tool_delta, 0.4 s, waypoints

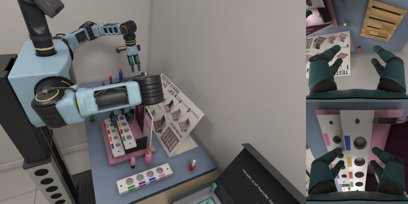R -125 667 668, 2 100 0, 92 -2 39, 67, tips 18 -42 131, 19 42 131, -19 42 131, -19 -41 131. L -81 457 940, 15 99 4, -29 0 96, 74, tips 18 45 131, 19 -45 131, -19 -45 131, -19 46 131. Base. Camera 767, 4 61 79, 100 -7 0

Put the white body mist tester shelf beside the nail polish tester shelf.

R468509418500499496477t500511500i500488500m500488500r500512500 L500500500500500500501t500500500i500500500m500500500r500500500 B500500500
